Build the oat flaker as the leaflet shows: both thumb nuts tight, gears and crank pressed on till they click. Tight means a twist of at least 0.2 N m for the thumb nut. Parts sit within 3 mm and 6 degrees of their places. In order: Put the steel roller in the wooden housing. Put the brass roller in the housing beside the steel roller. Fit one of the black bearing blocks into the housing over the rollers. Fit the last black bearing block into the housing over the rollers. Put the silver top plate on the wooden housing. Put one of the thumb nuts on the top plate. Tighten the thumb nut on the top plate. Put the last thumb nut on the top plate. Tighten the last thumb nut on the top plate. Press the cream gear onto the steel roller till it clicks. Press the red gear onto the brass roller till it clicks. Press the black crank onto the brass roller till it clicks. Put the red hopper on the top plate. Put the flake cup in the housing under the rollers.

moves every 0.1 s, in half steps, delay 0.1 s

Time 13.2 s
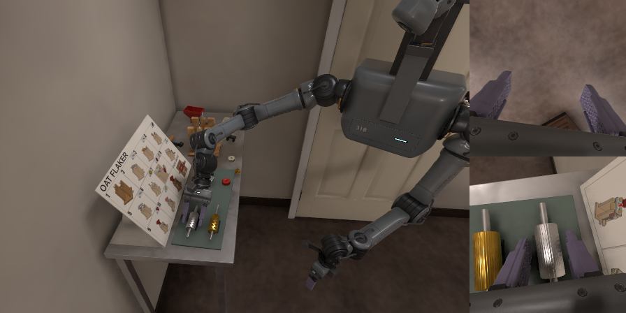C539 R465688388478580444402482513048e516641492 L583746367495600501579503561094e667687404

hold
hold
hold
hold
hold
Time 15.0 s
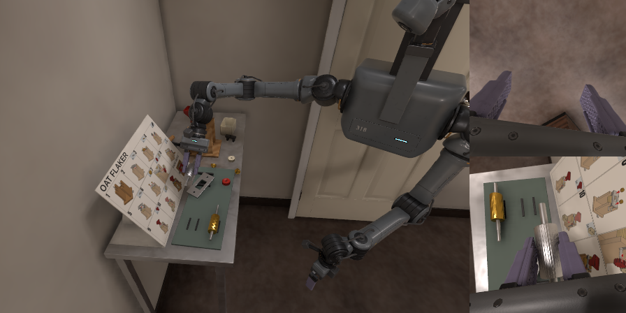C539 R462656423481580444402485512031e516620518 L583746367495600501579503561094e667687404

R491434584499498497500e531408567
R491434584e541392564
R490434586
R492434586500500500500
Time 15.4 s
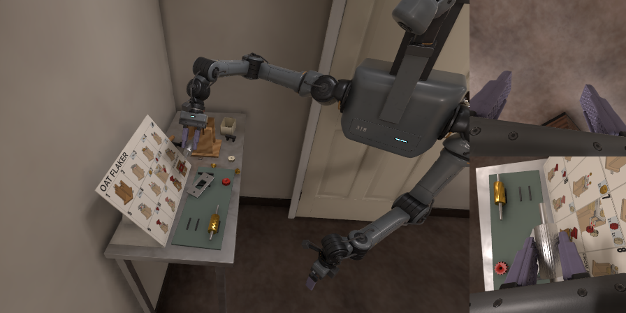C539 R461642441483580443401487511031e523600532 L583746367495600501579503561094e667687404

R491440588501500498500
R491444588501498498500
R490448592499498497500
R490456597
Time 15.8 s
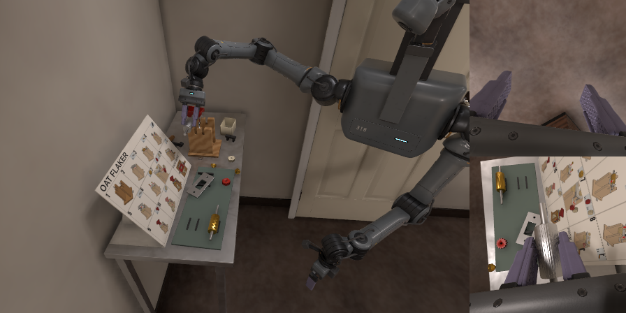C539 R459629461484581443401488510031e532586540 L583746367495600501579503561094e667687404

R491472601501500498500
R491488601501498498500
R490514598
R490536592501500498500
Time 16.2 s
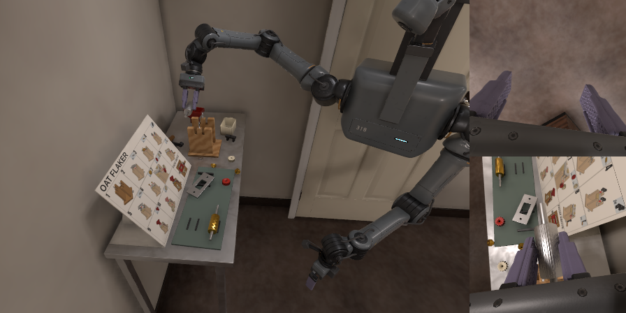C539 R457625483486581442401489509031e539579545 L583746367495600501579503561094e667687404

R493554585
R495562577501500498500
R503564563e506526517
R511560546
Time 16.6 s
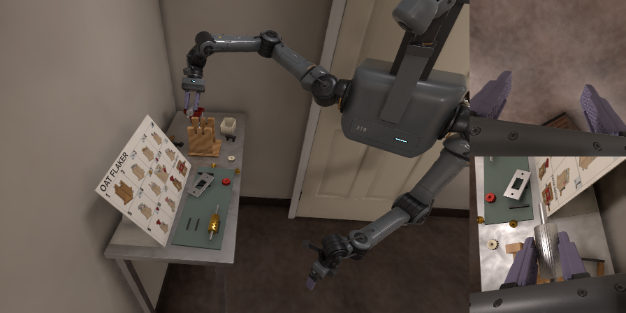C539 R456637501488581442401491509031e542580548 L583746367495600501579503561094e667687404

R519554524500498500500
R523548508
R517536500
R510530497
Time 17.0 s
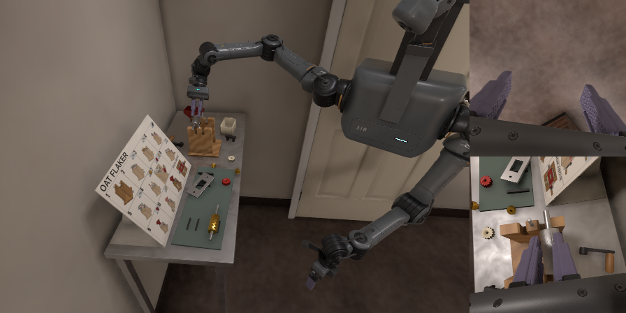C539 R460649506488581442401491508018e545586553 L583746367495600501579503561094e667687403

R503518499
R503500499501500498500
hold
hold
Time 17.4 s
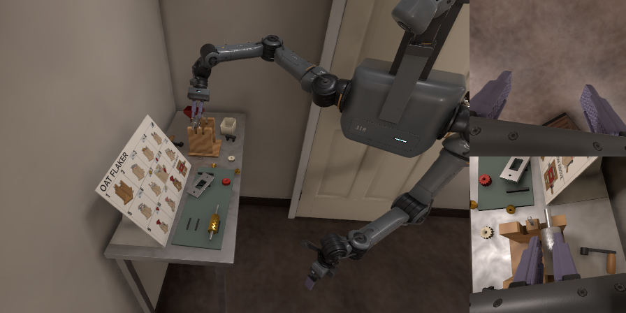C539 R460649505487580442401490508018e546586554 L583746367495600501579503561094e667687403

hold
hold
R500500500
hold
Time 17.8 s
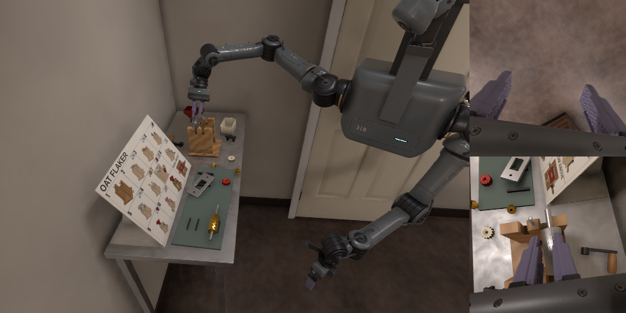C539 R460650505488581442401491508018e546586554 L583746367495600501579503561094e667687403

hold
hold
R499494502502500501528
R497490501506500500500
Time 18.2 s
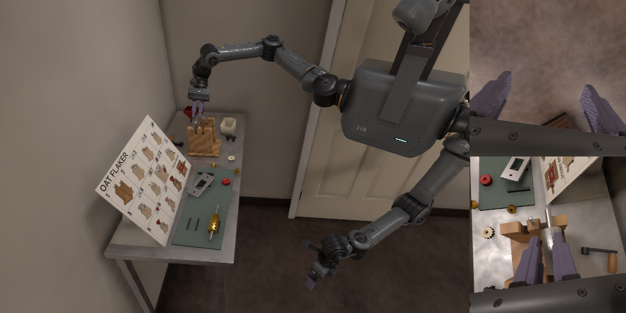C539 R460650506488581442401491508018e546586554 L583746367495600501579503561094e667687403

R494492504516502497500
R493496508520502497500
R493498508520502497500
R494500506516502497500
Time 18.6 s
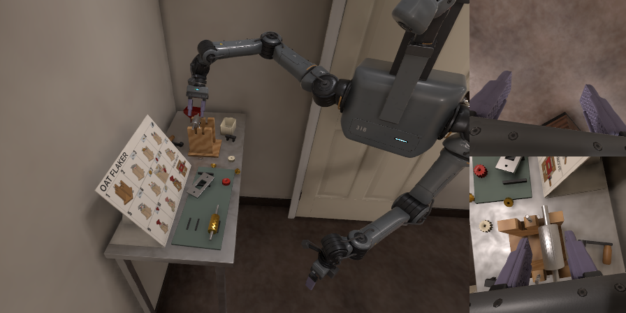C539 R459648507488587452401491508046e544582551 L583746367495600501579503561094e667687403

hold
R500500500502500501500
hold
hold
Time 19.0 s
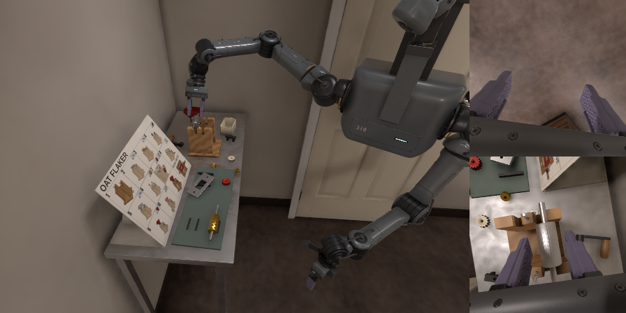C539 R459648507489590457401491508046e542580548 L583746367495600501579503561094e667687403

hold
R498508499
R499518497
R499528496
R498532493
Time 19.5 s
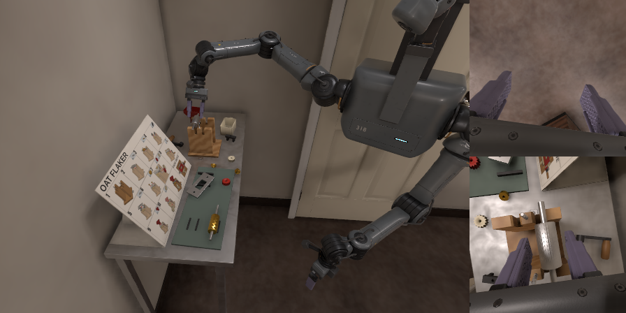C539 R458651507489589457401491508046e542581548 L583746367495600501579503561094e667687403

R497528490
R496520492
R499510496
hold
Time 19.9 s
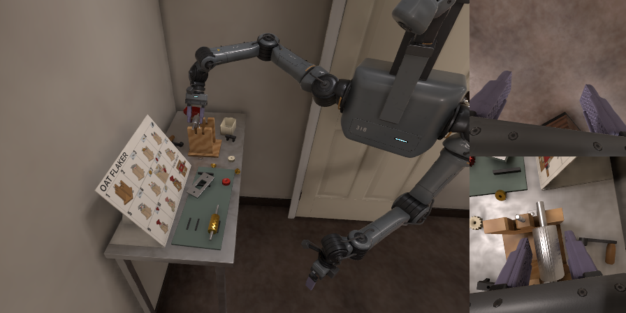C539 R458656505489590457401491508046e541584548 L583746367495600501579503561094e667687403

hold
R499500502502500501472
hold
R500500500500500500500
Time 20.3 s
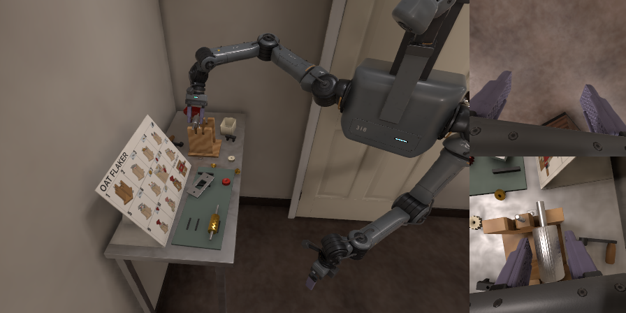C539 R458656505488590458401491508046e541584549 L583746367495600501579503561094e667687403

hold
hold
hold
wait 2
R503494499
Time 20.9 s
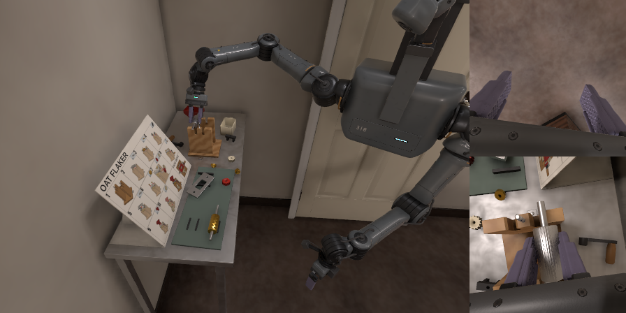C539 R458656505488590457401491508031e541584549 L583746367495600501579503561094e667687403

R507492498
R510494497
R511502498
R507510498
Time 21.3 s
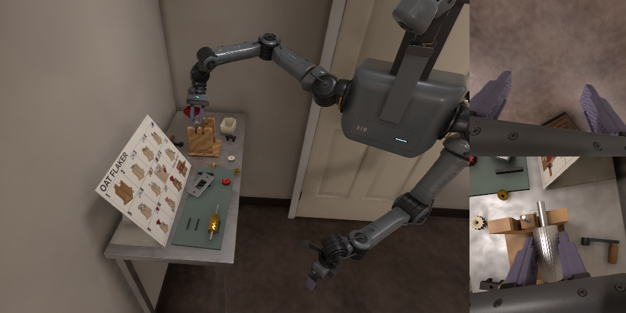C539 R460656505489590457401491508031e542583549 L583746367495600501579503561094e667687403

R503516499
R500520500
R498522499
R500522500e497514503
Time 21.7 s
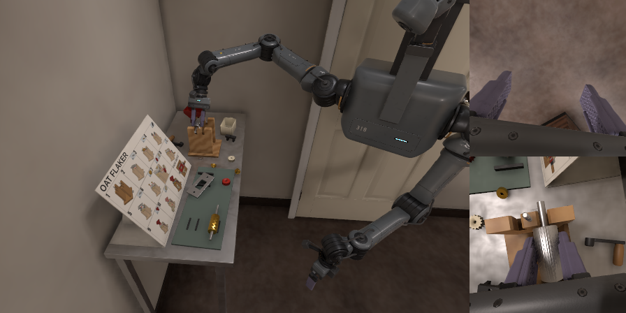C539 R461661504489590457401491508031e542584550 L583746367495600501579503561094e667687403

R499518502
R499508502
hold
hold
R500500500500500500513
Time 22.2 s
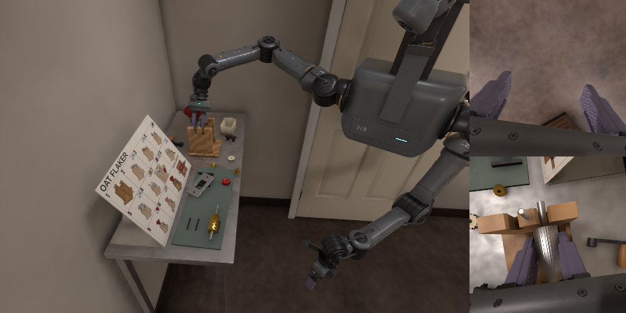C539 R461664505488590457401491508031e542587551 L583746367495600501579503561094e667687403

hold
hold
hold
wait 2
R499496502
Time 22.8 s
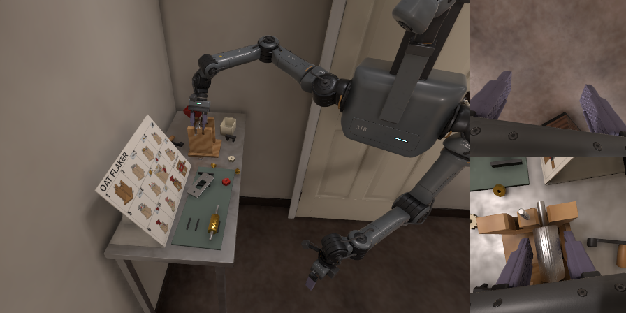C539 R461664504488590457401491508044e542587551 L583746367495600501579503561094e667687403

R500488506
R502480511
R503472514
R503470514
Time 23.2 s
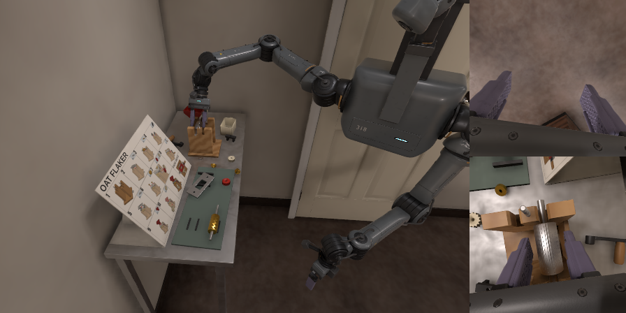C539 R461661506488590457401491508044e543585551 L583746367495600501579503561094e667687403

R504476512
R504484508
hold
hold
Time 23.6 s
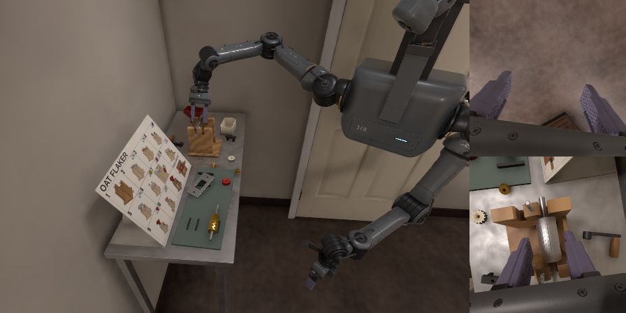C539 R462656508488590457401491508044e544583551 L583746367495600501579503561094e667687403

hold
R498500495 B500500499
R496500488500498500500 B500500496
R493500478500496500500 B500501492
R489500466500494500500 B500501488
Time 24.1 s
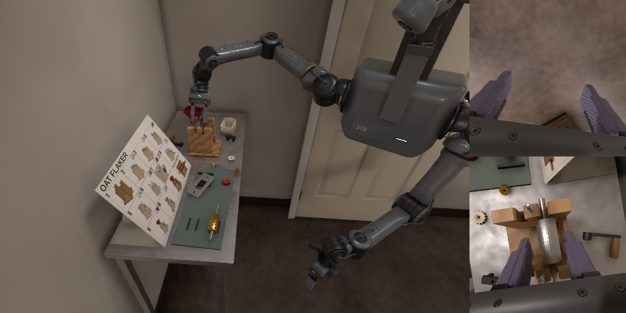C539 R461656508489590457401491508044e544583551 L583746367495600501579503561094e667687403

R488500457500494500500 B499501484
R486500450500492500500 B499501481
R486500450500492500500e468518478 B500501480
R486500446500492500500 B500501480
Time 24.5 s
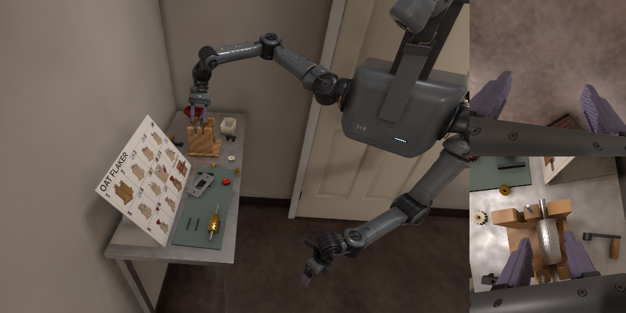C539 R461656508489590457401491508044e544584552 L579746370496600501582503557094e664687403

R484500445500492500500 B499501481
R485502452500494500500 B499501482
R489500460500494500500 B500500484
R493498468500494500500 B500500487
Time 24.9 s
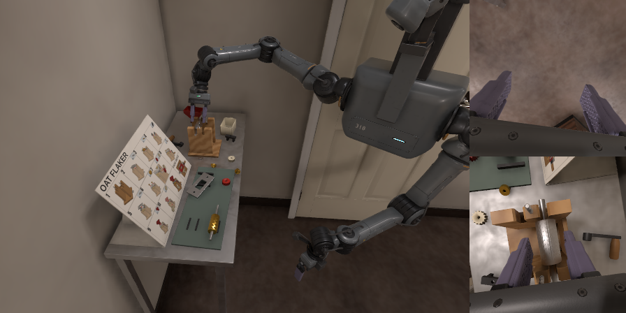C539 R461656508489590457401491508044e543588554 L574746375496600501585503552094e662687402

R494500476 B500500491
R498500489
hold
R500500500
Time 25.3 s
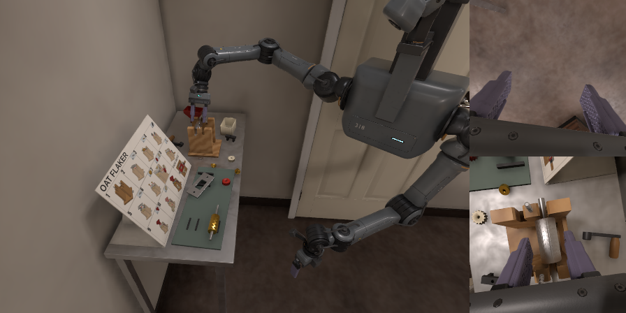C539 R461656508489590457401491508044e542590555 L572746377496600501587503550094e660687402

hold
hold
R500498500500500500504
R501484496e504486499
R503466491e504474495
